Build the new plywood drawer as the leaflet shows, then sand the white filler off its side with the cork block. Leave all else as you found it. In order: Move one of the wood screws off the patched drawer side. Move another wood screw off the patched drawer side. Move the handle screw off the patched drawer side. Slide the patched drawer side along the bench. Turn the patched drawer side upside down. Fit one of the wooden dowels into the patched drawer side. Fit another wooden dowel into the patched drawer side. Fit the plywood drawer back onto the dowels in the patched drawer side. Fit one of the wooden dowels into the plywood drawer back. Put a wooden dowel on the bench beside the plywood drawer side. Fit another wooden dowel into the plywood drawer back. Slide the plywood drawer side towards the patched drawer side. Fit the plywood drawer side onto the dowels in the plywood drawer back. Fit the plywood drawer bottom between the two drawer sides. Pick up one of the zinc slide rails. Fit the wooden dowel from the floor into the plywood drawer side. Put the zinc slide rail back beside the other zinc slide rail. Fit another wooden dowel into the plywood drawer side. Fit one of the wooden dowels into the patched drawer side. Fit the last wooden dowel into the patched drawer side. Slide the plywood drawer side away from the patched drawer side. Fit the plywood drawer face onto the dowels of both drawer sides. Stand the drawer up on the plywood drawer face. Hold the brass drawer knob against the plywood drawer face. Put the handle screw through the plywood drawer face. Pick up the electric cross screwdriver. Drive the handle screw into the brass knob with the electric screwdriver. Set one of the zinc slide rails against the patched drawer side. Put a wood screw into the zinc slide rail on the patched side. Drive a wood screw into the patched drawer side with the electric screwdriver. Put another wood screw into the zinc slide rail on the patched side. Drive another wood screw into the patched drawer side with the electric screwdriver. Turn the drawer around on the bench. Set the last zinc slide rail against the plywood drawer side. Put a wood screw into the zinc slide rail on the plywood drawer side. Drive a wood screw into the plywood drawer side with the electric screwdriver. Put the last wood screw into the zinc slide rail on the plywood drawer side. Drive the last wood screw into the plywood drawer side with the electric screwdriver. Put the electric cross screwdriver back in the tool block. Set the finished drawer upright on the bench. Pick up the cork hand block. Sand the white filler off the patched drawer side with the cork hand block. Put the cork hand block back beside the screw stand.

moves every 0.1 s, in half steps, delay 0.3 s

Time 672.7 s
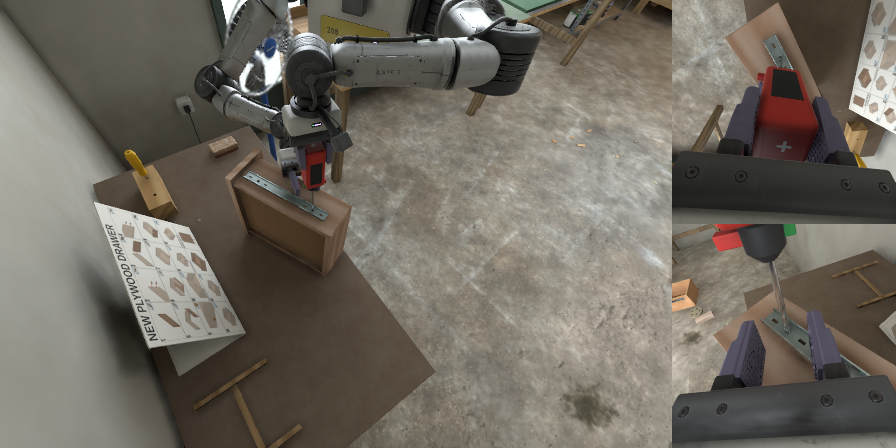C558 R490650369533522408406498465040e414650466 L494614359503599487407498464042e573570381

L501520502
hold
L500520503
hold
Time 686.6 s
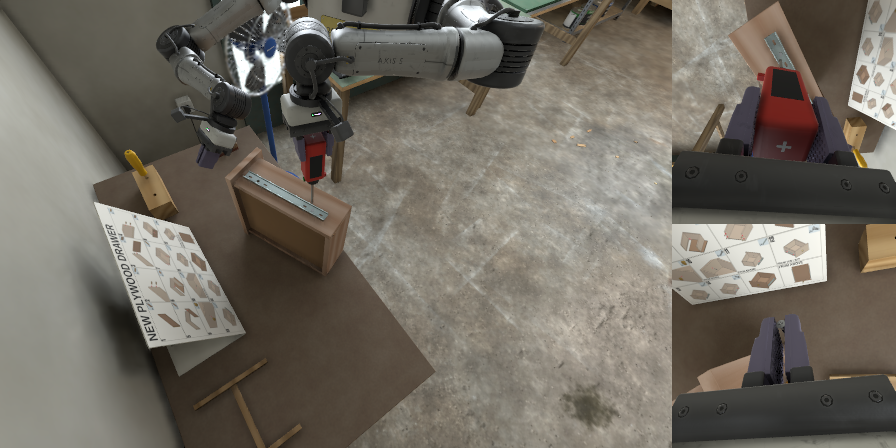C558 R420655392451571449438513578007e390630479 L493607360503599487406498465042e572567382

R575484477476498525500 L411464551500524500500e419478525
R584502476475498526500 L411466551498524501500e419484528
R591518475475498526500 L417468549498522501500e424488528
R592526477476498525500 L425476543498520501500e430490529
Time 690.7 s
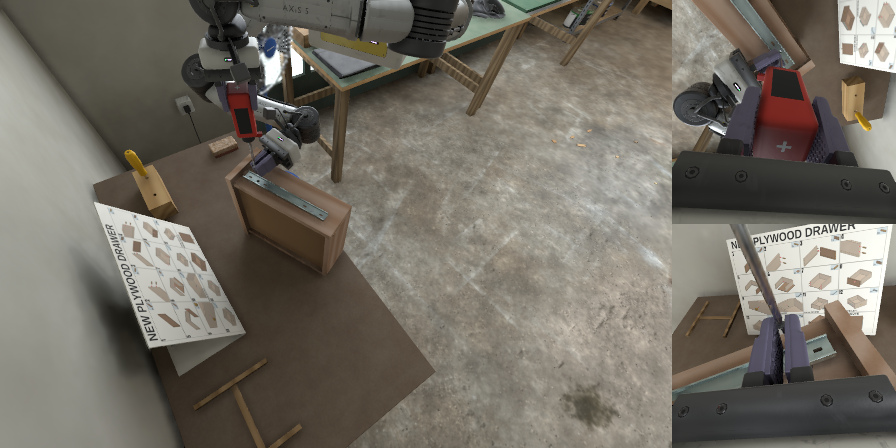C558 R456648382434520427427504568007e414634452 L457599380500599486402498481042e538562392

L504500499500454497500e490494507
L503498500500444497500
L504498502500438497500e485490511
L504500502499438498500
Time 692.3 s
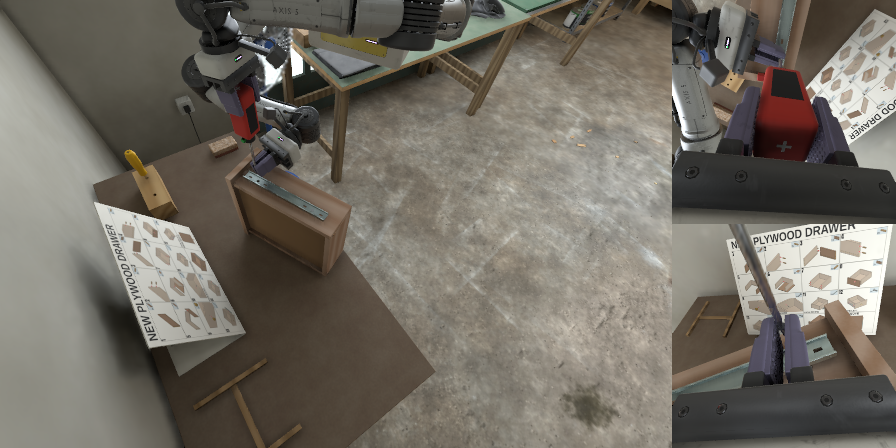C558 R456648382434520427427504568007e414634452 L459599381512599495456501410042e534561395

L501498502498438497500e501496504
L501498502499438498500
L501498502499440498500
L500498500498462497500e501494504
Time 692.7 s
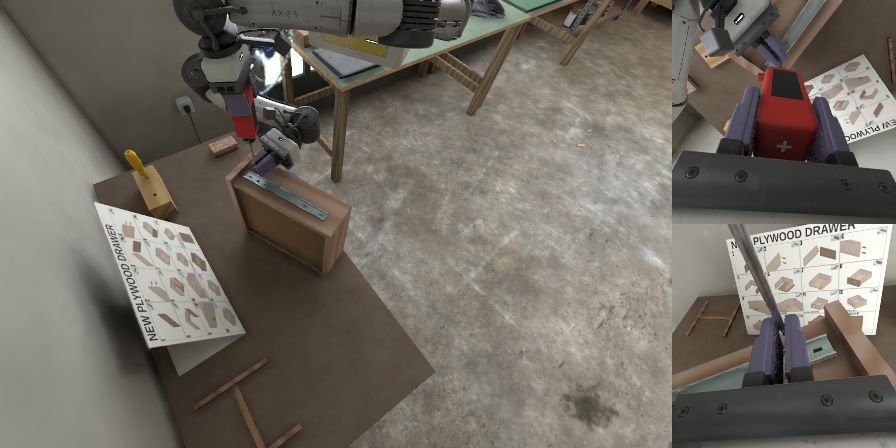C558 R456648382434520427427504568007e414634452 L459599382514599502500502400042e533560395

hold
hold
L502498499
L502498499498494497500
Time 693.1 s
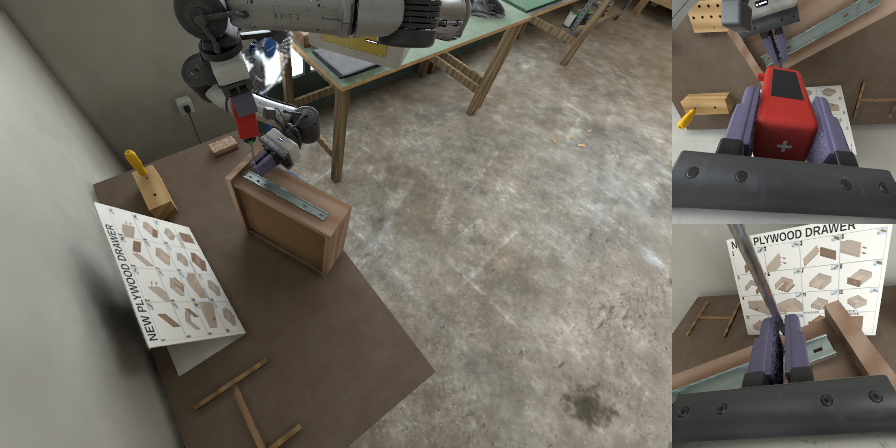C558 R456648382434520427426504568006e414634452 L459599382512599508539503408042e533560395

L501498502499458498500
L500498503500428497500e507492500
L500498503499444496500
L500498500
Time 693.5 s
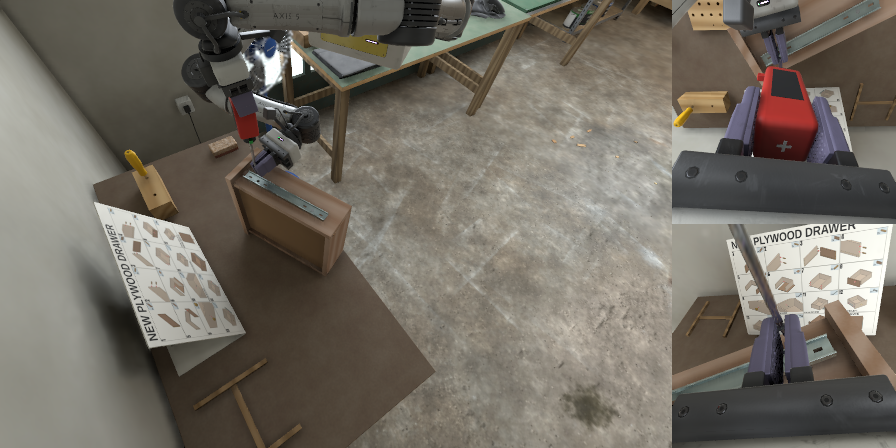C558 R456648382434520427426504568006e414634452 L459599382512599508541503409042e533560395

hold
L503498498499500498500
hold
L502498499
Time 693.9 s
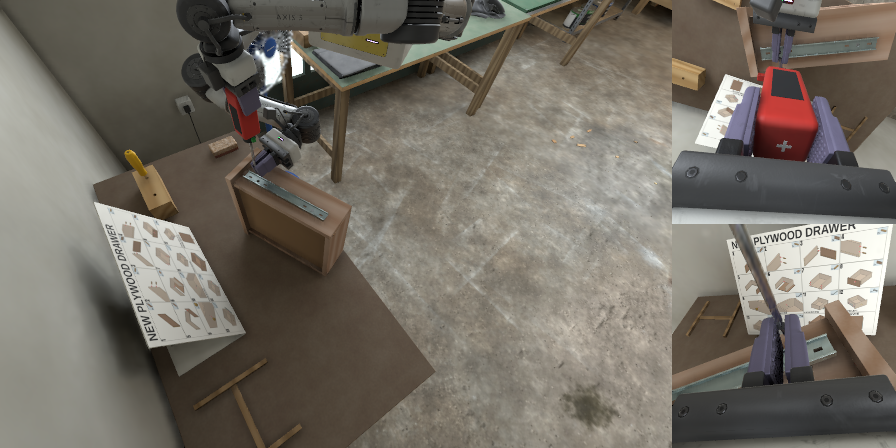C558 R456648382434520427426504568007e414633452 L459599383509599513571503429042e534559395

R498500501500500500513
hold
hold
hold
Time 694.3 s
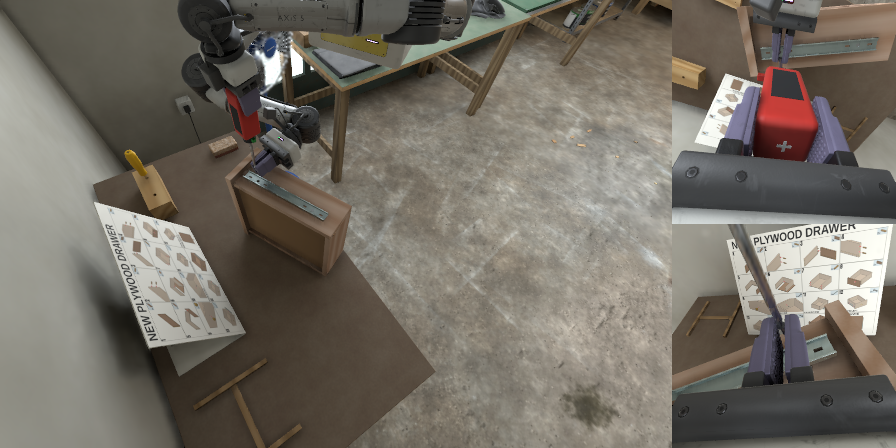C558 R456648382434520427426504568007e414633452 L459599383508599513571503430042e534559395

hold
hold
hold
hold
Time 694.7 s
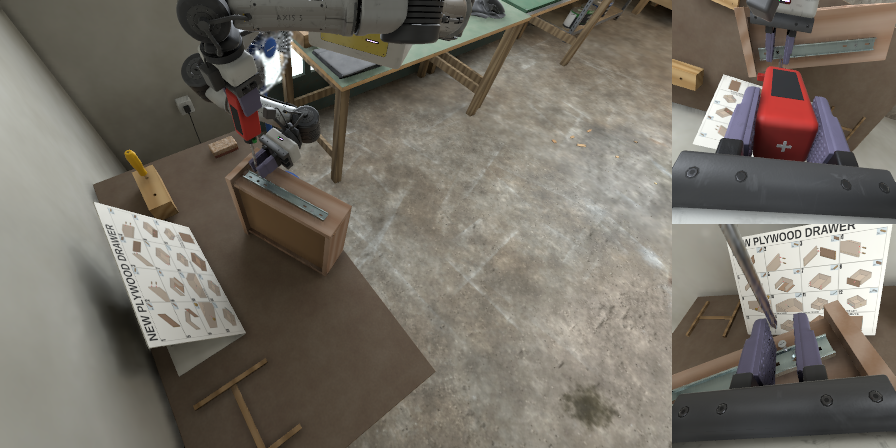C558 R456648382434520427426504568020e414633453 L459600383510599513571502429042e534559395

hold
hold
hold
hold
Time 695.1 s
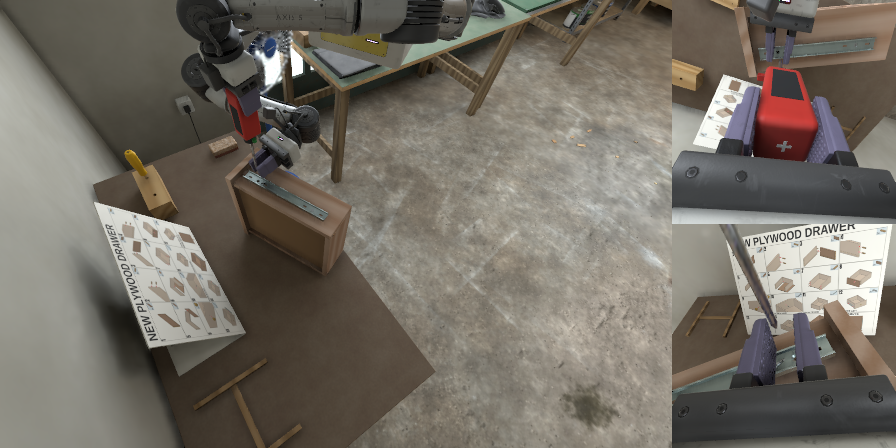C558 R456648382434520427426504568020e414633453 L459599383510599512571502429042e534559395

hold
R500500497500500500530 L500480497
L501464492501500502500
L507460485504498502500
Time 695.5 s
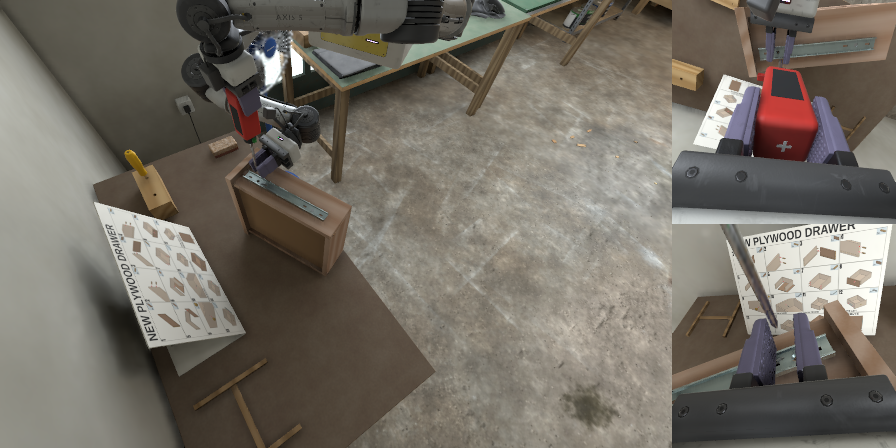C558 R456648382434520427426504568020e414633453 L459599383510599512571502429042e534559395

L511468477507494502500
L518474467512486503500
L522482456516480505500
R500500500 L528492450522478506500
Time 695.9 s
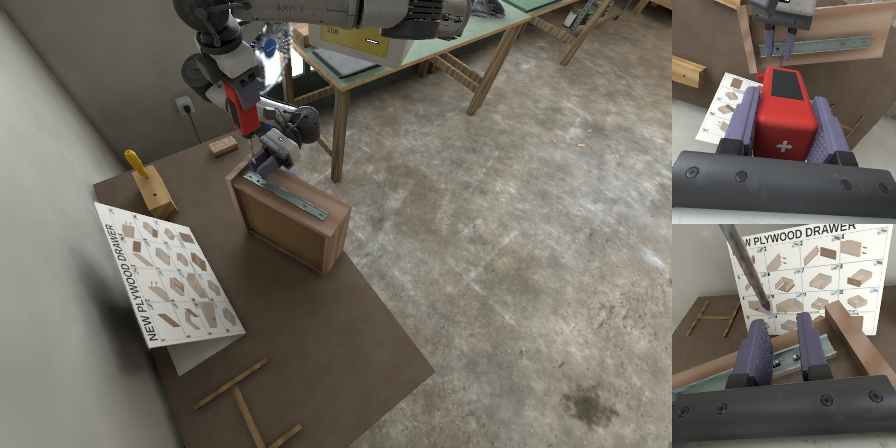C558 R456648382434520427426504568029e414633452 L460594381509599514571504430042e534557396

L532498449526476508500
L537506446529472509500e527526480
L543514444530468510500e534530475
L547522446532466509500e540538473
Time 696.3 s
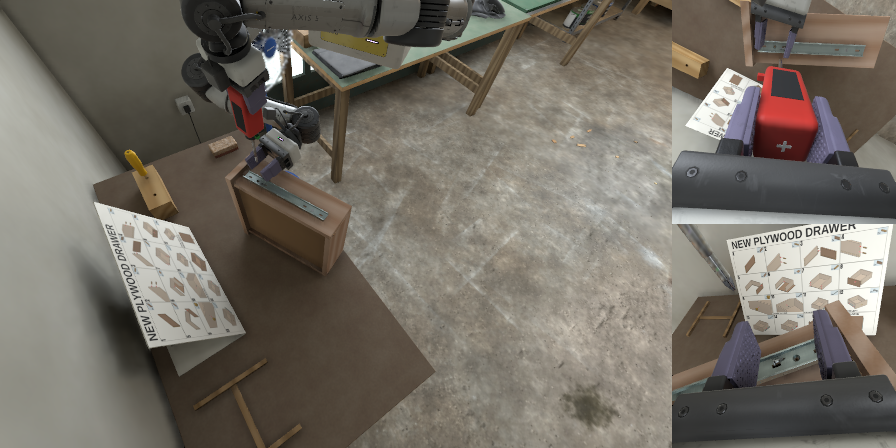C558 R456648382434520427426504568050e414633452 L464590373503596527579514440042e536560394

L549528449533466511500e548544470
L553534454535466511500e559548469
L555540457535464511500e568552467
L557548463537464513500e580554471
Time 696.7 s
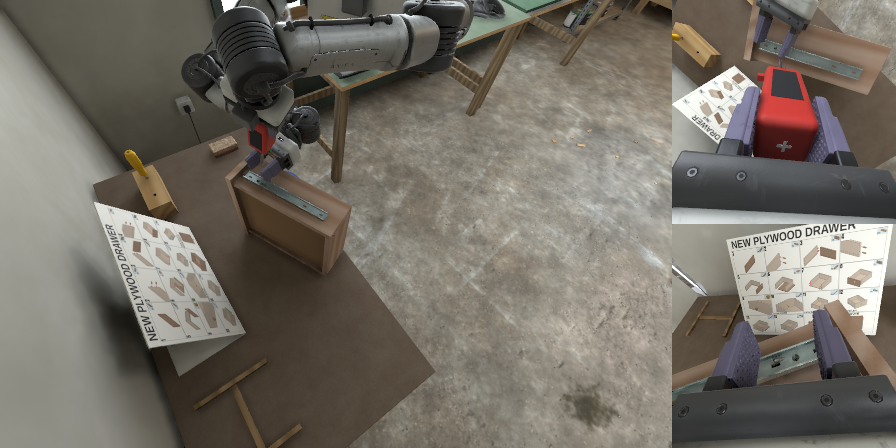C558 R456648382434520427426504568050e414634453 L473593361487588546588531465042e543567388

L558552467537462513500e587560473
L558556475538462512500e591574478
L555558484538464512500e597590486
L554562493538464512500e598602498
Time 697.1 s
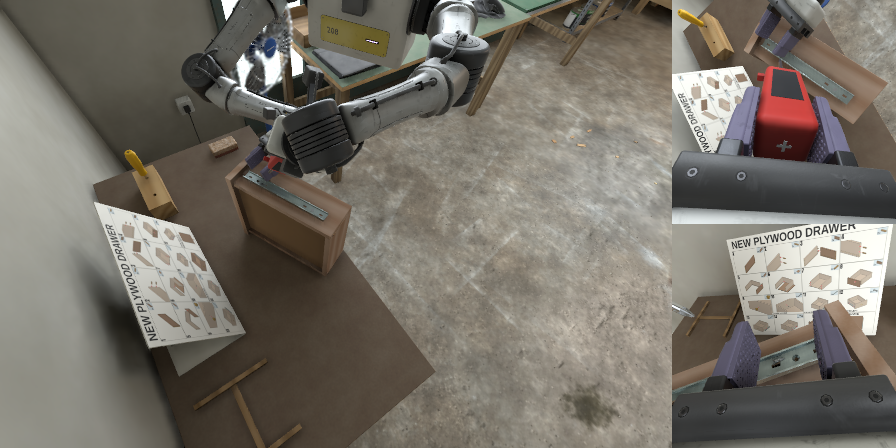C558 R456648382434520427426504568050e414634453 L485602352466571561590544499042e557578381

L552560499537464513500e595608507
L548558507537464513500e594606520
L544558512535464511500e587600528
L539558519533468511500e580588535
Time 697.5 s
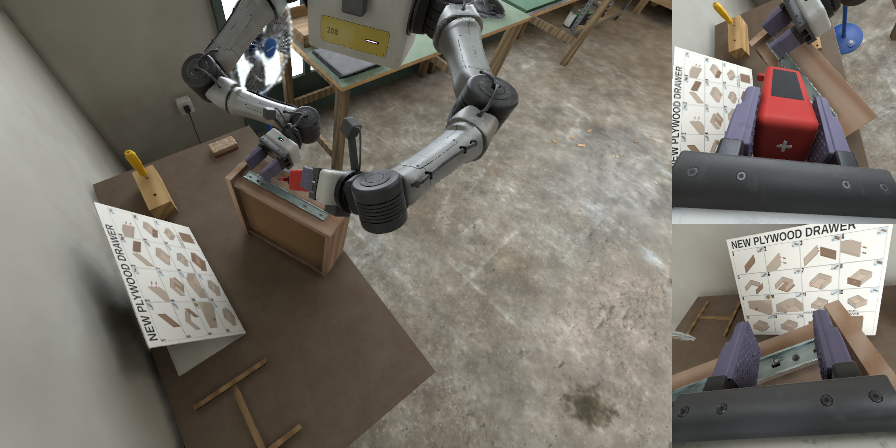C558 R456648382434520427426504568050e414634453 L497615348443549566581546536042e578596379

L532556524531470512500e574582543
L525550527530472510500e563582548
L521548529529474509500e556572549
L515542531524476509500e547564547
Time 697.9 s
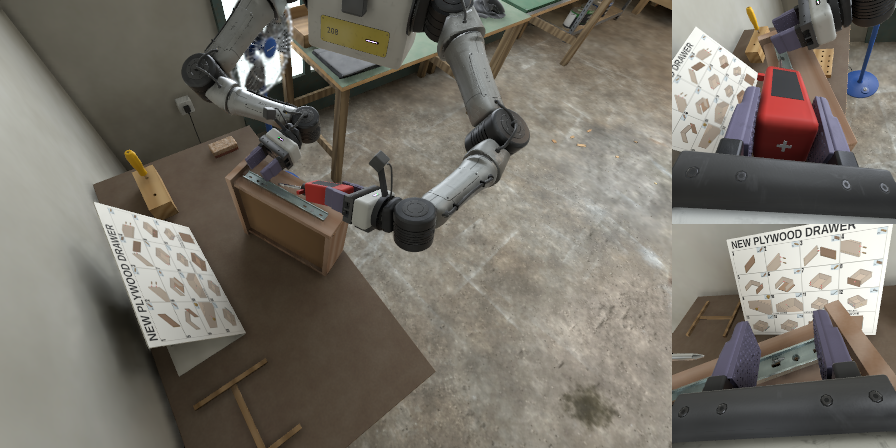C558 R456648382434520427426504568050e414634453 L506628351423528558564539567042e597617384

L509536528520478507500e538554544
L499528526516486505500
L493520520511492505500
L486514515
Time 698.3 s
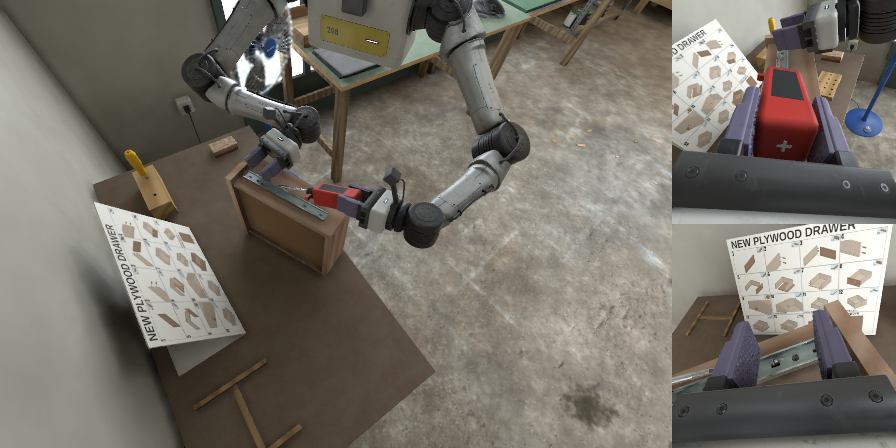C558 R456648382434520427426504568050e414634453 L511638357411512545546527585042e609633394

L484510512
L482508509
L485508506
L488508504
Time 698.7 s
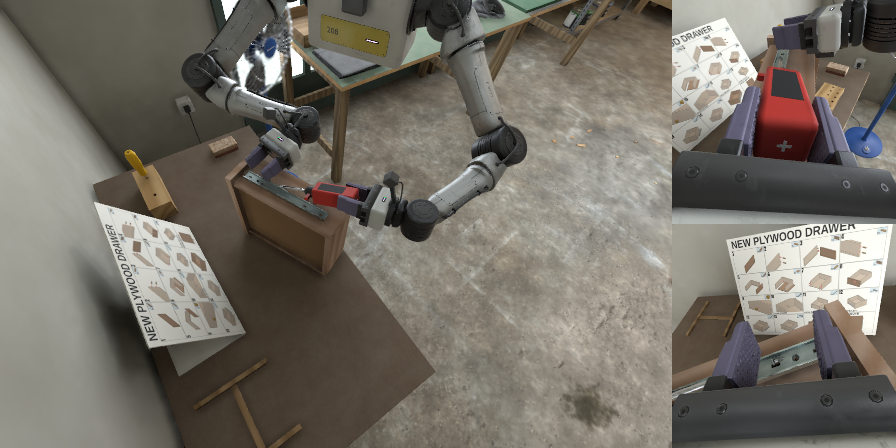C558 R456648382434520427426504568050e414633453 L510643361408506538538521590042e612639399

L490508503
L491504502
hold
L500498500
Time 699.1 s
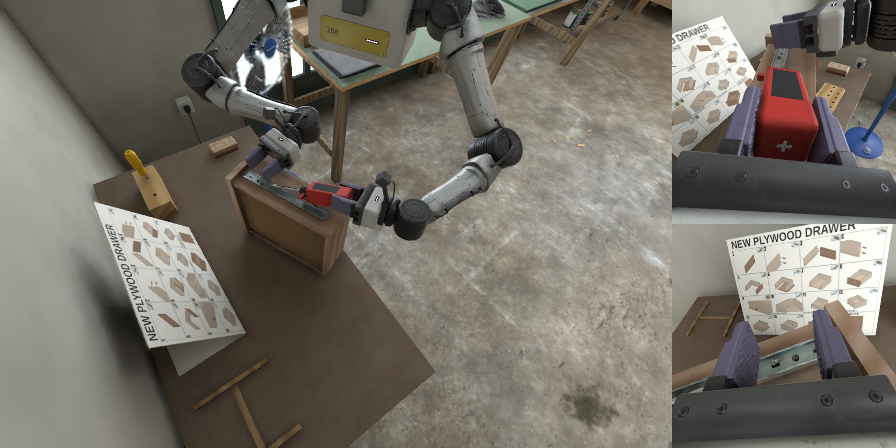C558 R456648382434520427426504568050e414634453 L506646363408506538539521590042e610640399

hold
hold
L496498498
L492498499
L488498501
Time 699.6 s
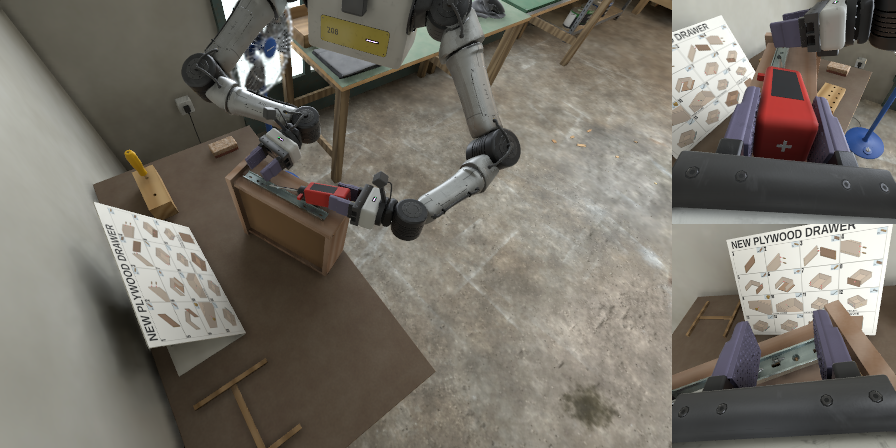C558 R456648382434520427426504568050e414633453 L505646363408506538539521590042e609641399

L490500503
hold
L497498500501500502500
hold
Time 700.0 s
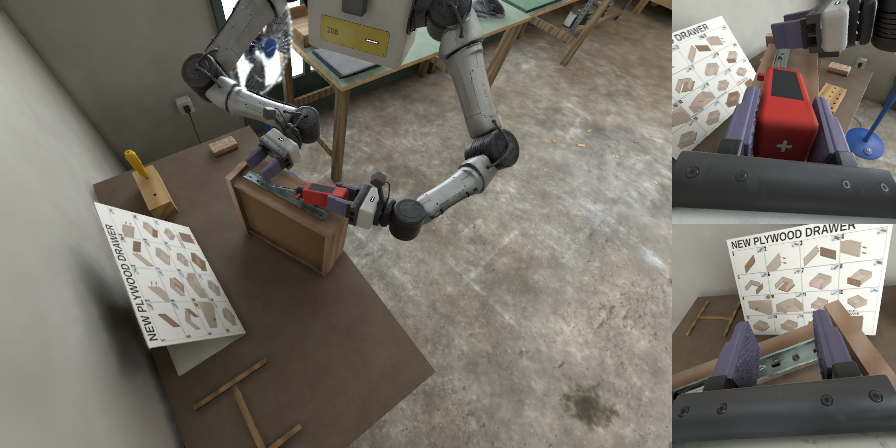C558 R456648382434520427426504568050e414633453 L504646363408506538539521590042e608641399

L500498500
hold
L500500500
L496500501
L494500502
L494500502
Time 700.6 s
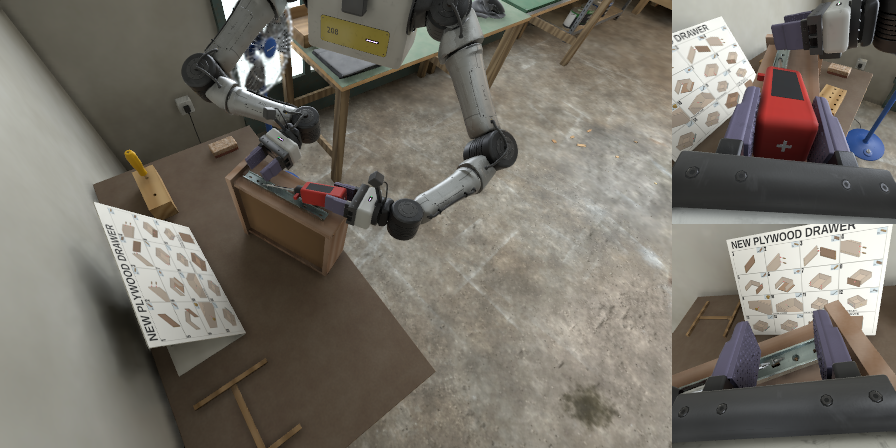C558 R456648382434520427426504568050e414633453 L503646364408506538539521590042e608641399

hold
hold
hold
L502498499
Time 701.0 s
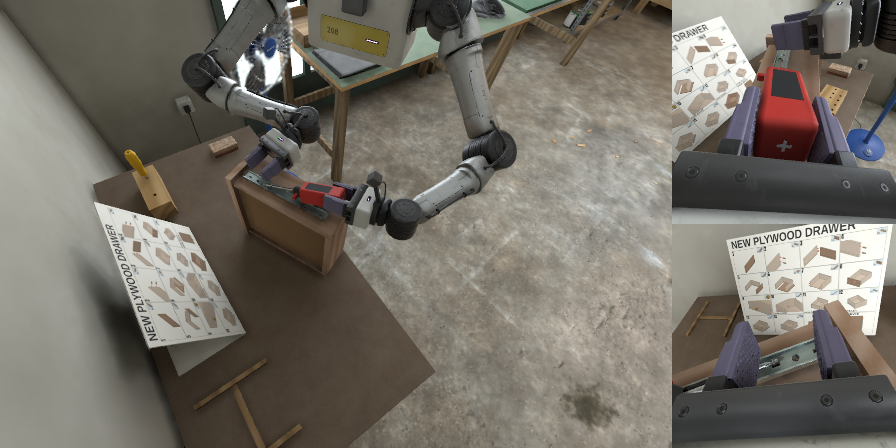C558 R456648382434520427426504568050e414633453 L502647364408506538539521590042e607642399

L503498498
hold
L502498499
hold
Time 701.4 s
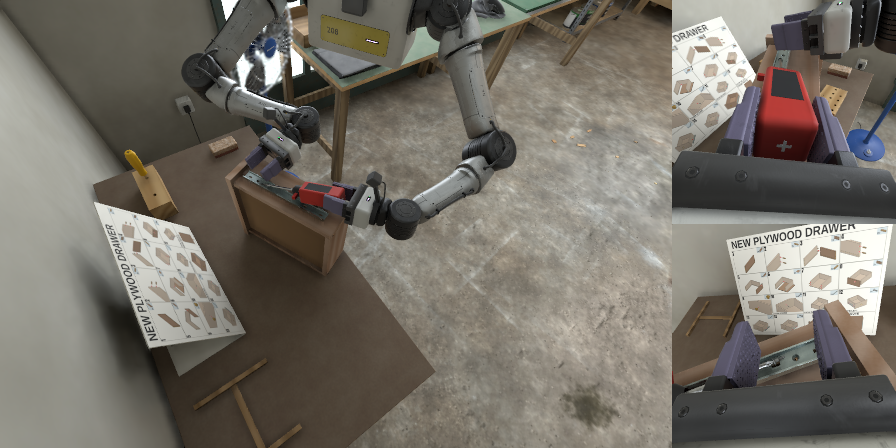C558 R456648382434520427426504568050e414633453 L502647364408506538539521590042e607642399

L500498500
R501500502500500500490
R511504512 L500494500
R522510523 L500492500
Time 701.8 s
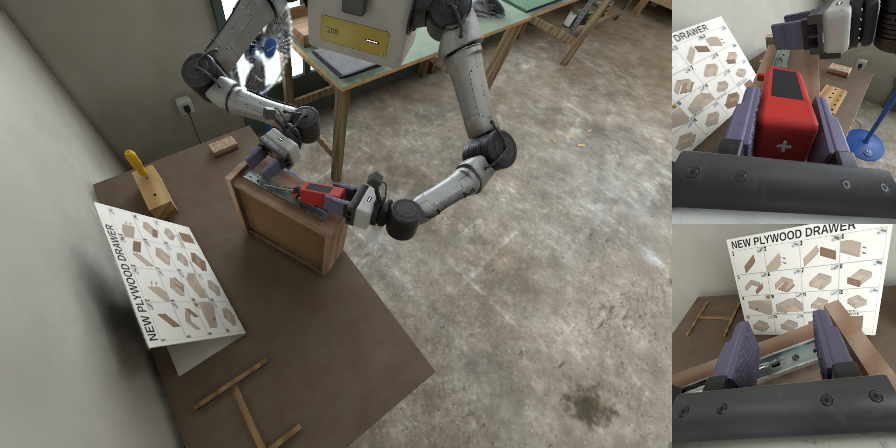C558 R456648382434520427426504568050e414633453 L503647364408506538539521590042e607642399

R529512529 L501490502
R526510528 L501488502
R516506518 L497480500496500495500
L492470499493500488500
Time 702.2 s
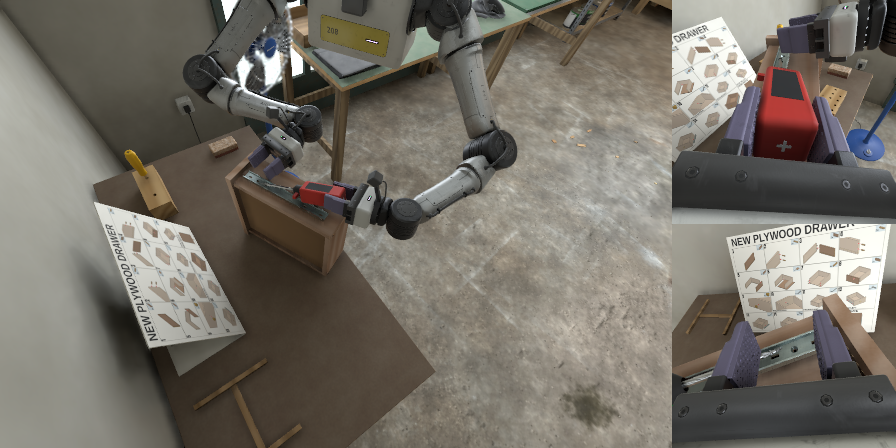C558 R459649385434520427426504568050e415635453 L502646364408506538539521590042e607641399

R499500498 L486460501491502482500
L482456503489504478500
L478452507488504477500
L475448506487504472500
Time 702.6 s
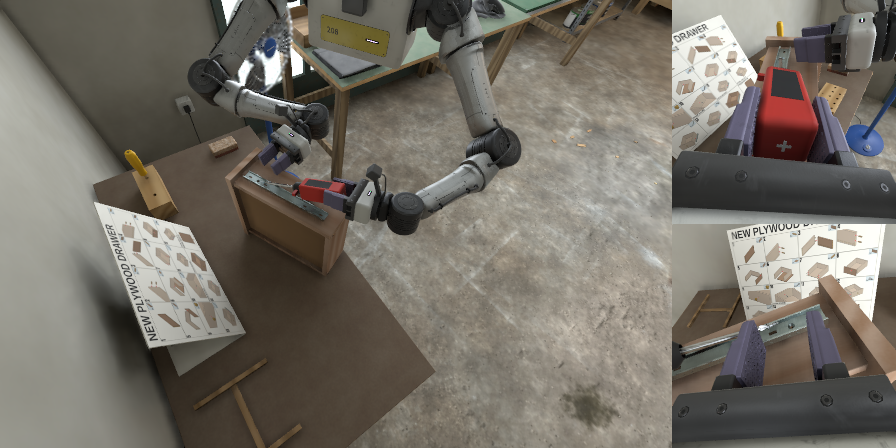C558 R462651389434520427426504568040e417637452 L502642364408511538540521589042e608638397

L469444508486504468500
L464444509484504467500e470418462
L458446514484504467500
L455446516484504465500
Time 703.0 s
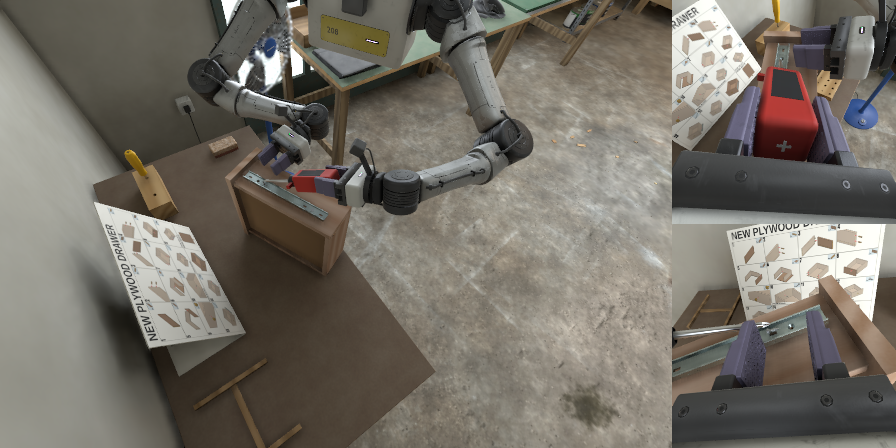C558 R462651389434520427426504568040e417637452 L497632365414532539546521586042e606626390

L451450518484504465500
L447454519481504464500
L445458523481506464500
L442462525484506465500
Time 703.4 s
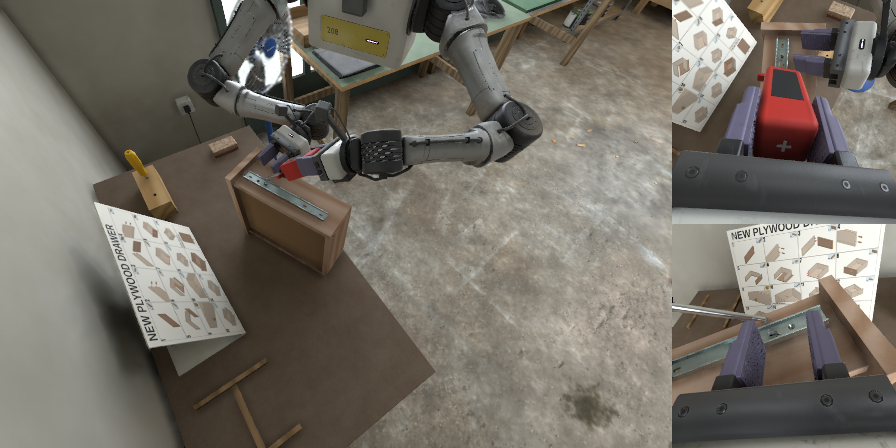C558 R462651389434520427426504568040e417637452 L489621368427558536554518582042e597608382

L442470525484504465500
L442476525484504467500
L443482524485504469500
L448486523486504471500
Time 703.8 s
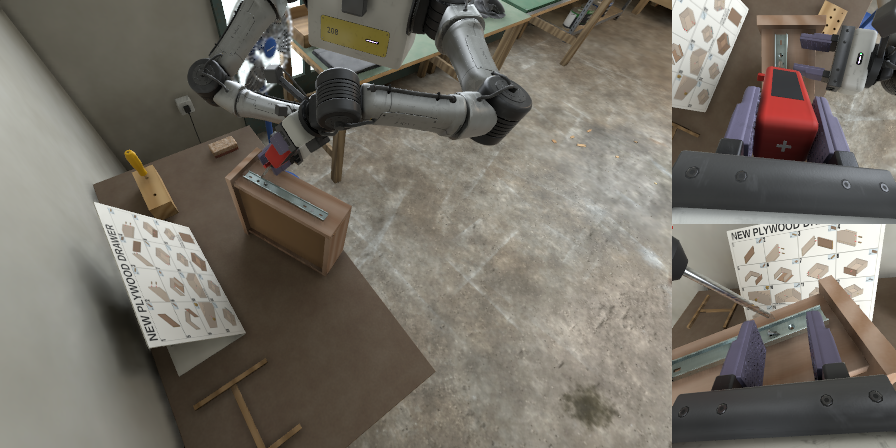C558 R462651388434520427426504568040e417637452 L477612373447580530562512578042e579592379

L452490523487504472500
L457494522488502477500e423460524
L463498517490502480500
L471500514491502484500
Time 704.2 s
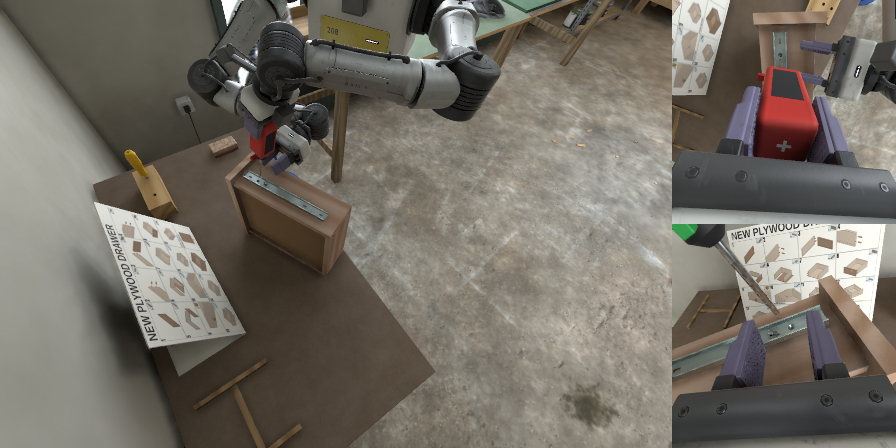C558 R462651388434520427426504568040e417637452 L465609378469593521566505575042e559581381

L484502509
L495502504499500498500
L500502500
hold
